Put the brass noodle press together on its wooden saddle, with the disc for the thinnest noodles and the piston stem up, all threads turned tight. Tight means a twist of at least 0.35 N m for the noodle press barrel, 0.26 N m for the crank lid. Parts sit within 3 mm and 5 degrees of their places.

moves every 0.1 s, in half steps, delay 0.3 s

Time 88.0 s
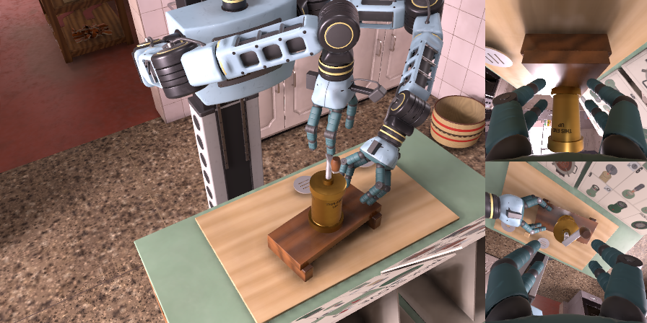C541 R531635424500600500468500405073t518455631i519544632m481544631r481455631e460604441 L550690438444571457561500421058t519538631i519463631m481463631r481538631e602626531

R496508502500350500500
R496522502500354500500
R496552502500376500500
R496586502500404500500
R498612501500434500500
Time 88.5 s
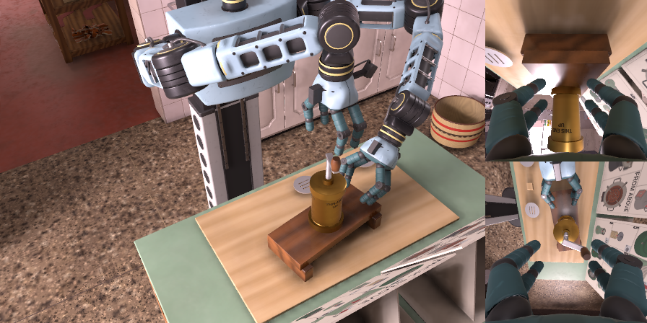C541 R531636424500600500568500427073t518455631i519544632m481544631r481455631e460605440 L550690438444571457561500421058t519538631i519463631m481463631r481538631e602626531

R496624502500458500500 L498500501
R496616502500476500500 L498508501
R496598502502486499500 L498516501
R497574504 L496518502
R496552502500496500500 L497516504
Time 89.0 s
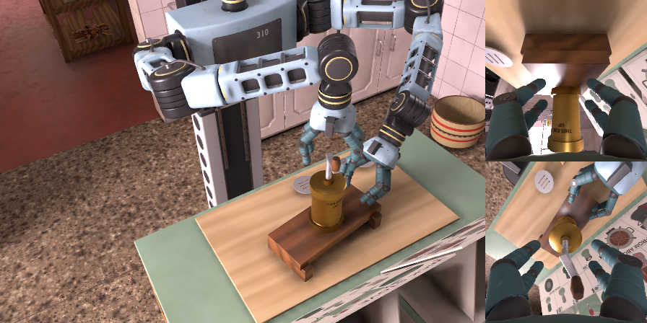C541 R531655424500600500597500476073t518455631i519544632m481544631r481455631e456616435 L550691438444571457561500421058t519538631i519463631m481463631r481538631e602626531

R496530502 L497512504
hold
hold
Lt501499499
R500500500 Lt501499500i500499501
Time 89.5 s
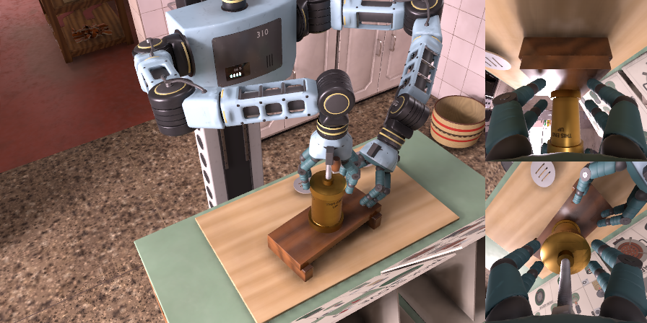C541 R531668424500600500598500481073t518455631i519544632m481544631r481455631e455621434 L550692438444570457561500421058t518538631i519464631m481463631r481538631e602627530

hold
Lt501499500
Li500499501
Lt501498500
R499500498
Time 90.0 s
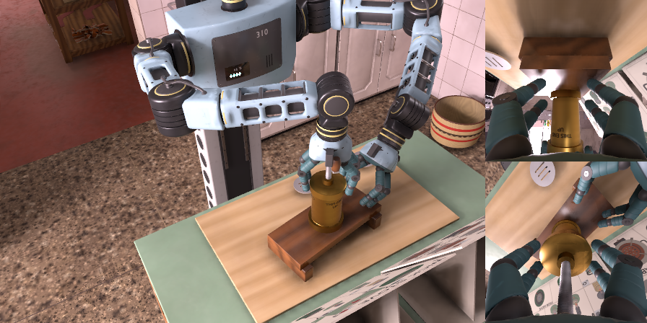C541 R531668424500600500598500481073t518455631i519544632m481544631r481455631e455621434 L550692438444571457561500421058t518538631i519463631m481463631r481538631e602627530

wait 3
Rt500505500i500496500m500496500r500504500 Li500499501
hold
Rt500505500m500496500r500504500
Rt500499500i500496500m500496500r500505500
Rt500501500i500499500m500499500r500501500 Lt501498501
Rt500507499i500491499m500490499r500509499
Rt500514499i500482498m500482498r500518498
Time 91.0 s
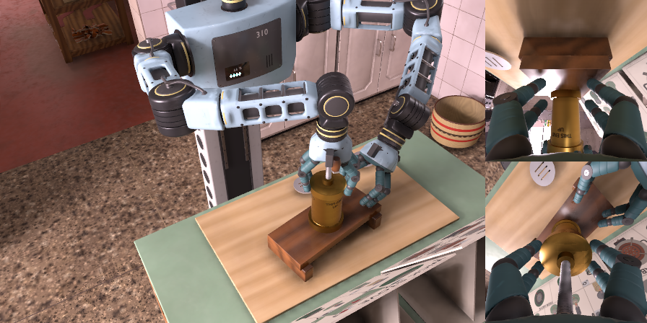C541 R531669424500600500598500481068t518457631i519541632m481541631r481458631e455621434 L550692438444571457561500421058t519537631i519463631m481463631r481538631e602627530

Rt500517499i500477497m500477497r500524497 Lt501498500
R500498500500508500500
R500498500500548500500r500522497
R500500500500594500500t500515498e501490502
R500500500499630498500
R498500501499646498500
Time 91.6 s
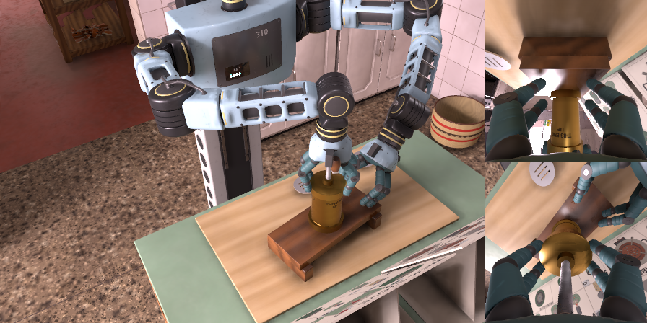C541 R531669424499600500596501474064t519460631i519539631m481540631r481460631e455621434 L550692438444571457561500421058t519537631i519463631m481463631r481538631e602627530

R498500501499652498500 Li500498500
R500500500500654500500
R500500500500654500500
R500500500500654500500
R498500501499654498500
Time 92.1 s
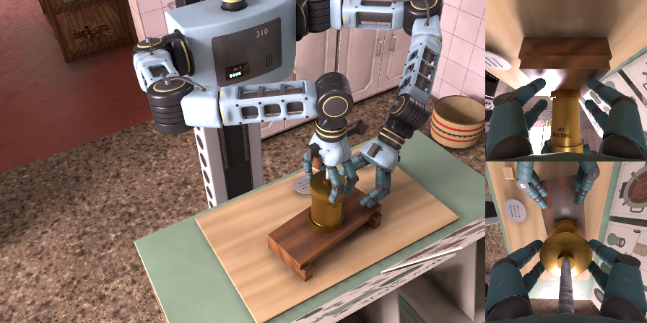C541 R530669424500600500531500405064t519460631i519539631m481540631r481460631e455619434 L550692438444571457561500421058t519537631i519463631m481463631r481538631e602627530

R498500501499654498500
R498500501500654500500e499486503
R500500500500652500500
R500498500500638500500 Lt501498499
R498498501500622500500
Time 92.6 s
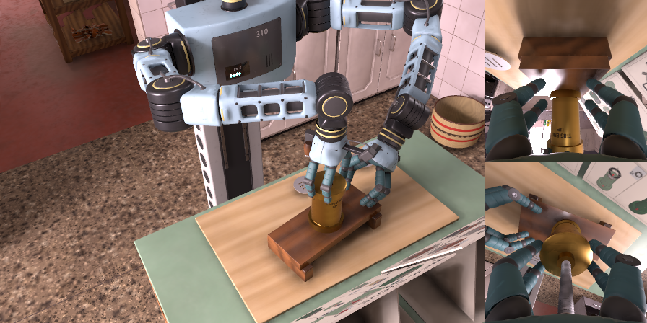C541 R530669424500600500430500429064t519460631i519540631m481540631r481460631e454618434 L550692438444571457561500421058t519537631i519463631m481463631r481538631e602627530

R498500501500598500500 Li500499501
R498500501500578500500 Lt500499500
R498500501500560500500
R498498501500544500500
R498498501500528500500
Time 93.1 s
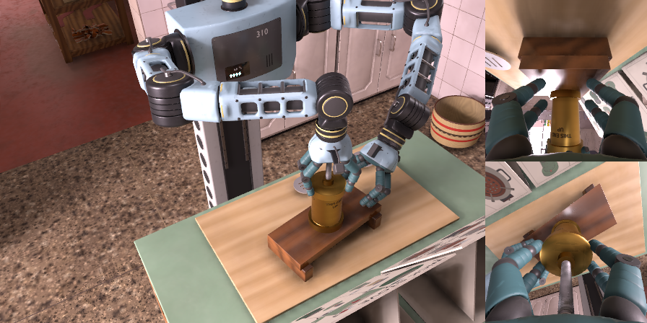C541 R531669424500600500400500503064t519460631i519540631m481540631r481461631e455616434 L550692438444571457561500421057t519537630i519463631m481463631r481538631e602627530

Lt501499501
hold
hold
hold
Rt500511499i500483498m500483498r500516498
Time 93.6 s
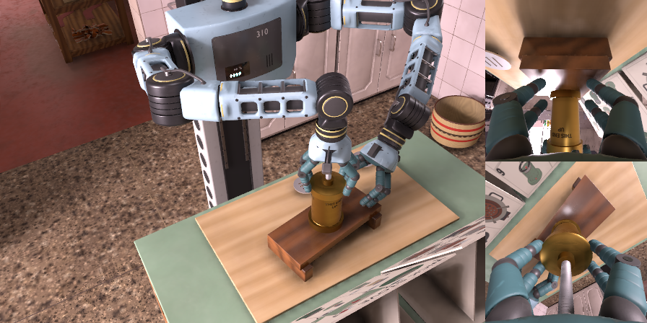C541 R531669424500600500402500520064t519460631i519540631m481540631r481461631e454616434 L550692438444571457561500421057t519536631i519463631m481463631r481538631e602627530

Rt500504500i500494500m500494500r500505500
Rt500499500i500501500m500501500r500499500
R500496500498506501500t500497500i500503500m500503500r500497500 L497508504
R500482500t500495500i500505500m500505500r500495500 L497494504t501500500
R500462500t500493500i500507500m500508500r500493500 L503478507
R498432501t500495500m500506500r500494500 L523456520
R497404504i500503500m500503500r500497500 L545438539t499500500i500500499
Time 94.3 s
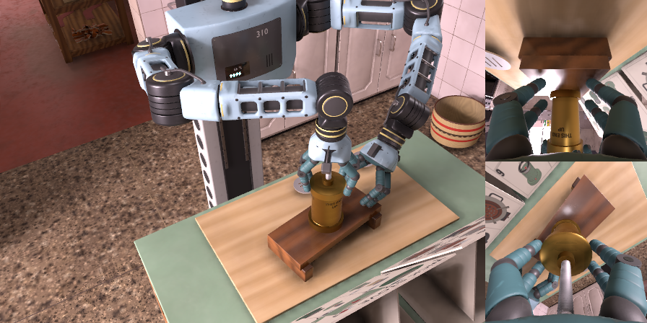C541 R531669424500600500402500522069t519457631i519542631m481542631r481458631e455615435 L550692438444571457561500421057t519537631i519463631m481463631r481538631e602627530

R495382504 L565432554i500501499
R495370504 L572434559
R492366502 L564446552
R479374497 L546460538
R442408490 L526476523
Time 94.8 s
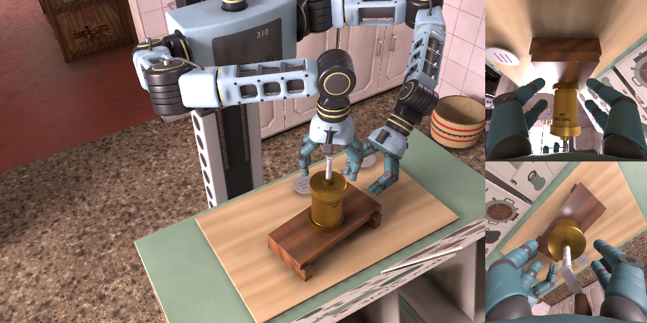C541 R531652423500600499403500523080t519452631i519548631m481548631r481452631e456607438 L558683444444571457561500421058t519537631i519463631m481463631r481538631e605624542

R405446480e423476487
R375476474e388478482
R363492471e376486485
R366498472
R376502476
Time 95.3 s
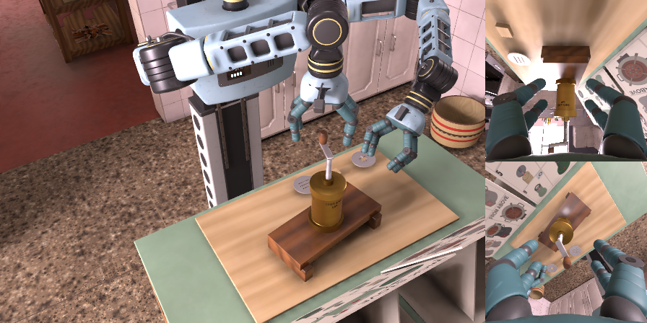C541 R521632422500600499403500523080t519452631i519548631m481548631r481452631e447600438 L566677450444571457561500421057t518537631i519463631m481463631r481538631e606624549

R398502481
R423502485
R452502492
hold
hold
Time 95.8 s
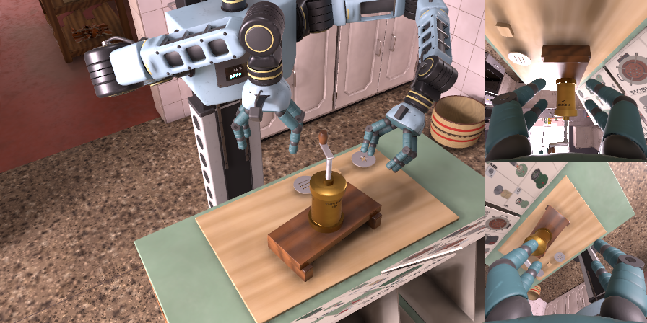C541 R497631416501600499403501523080t519452631i519548631m481548631r481452631e425600437 L565676450444571457561500421057t518537631i519463631m481463631r481538631e606624549

hold
R498500501
hold
hold
hold
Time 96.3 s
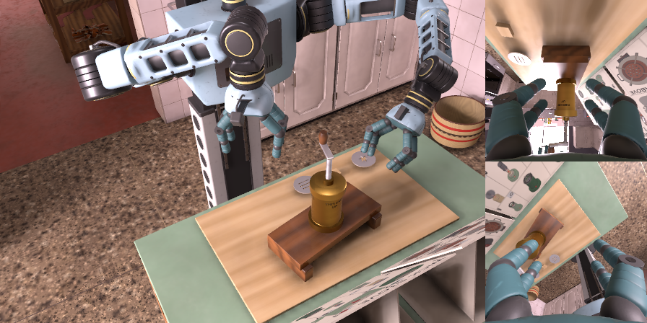C541 R493631415500600499403500523080t519452631i519548631m481548631r481452631e423601437 L566676450444571457561500421057t518537631i519463631m481463631r481538631e606624549

hold
hold
hold
hold
hold
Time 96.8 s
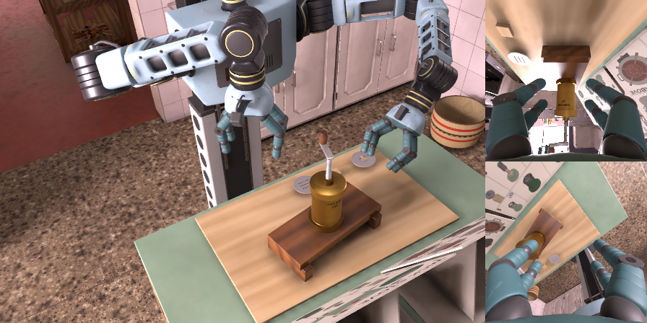C541 R493631415500600499403500523080t519452631i519548631m481548631r481452631e423601437 L565676450444571457561500421057t518537631i519463631m481463631r481538631e606624549

hold
hold
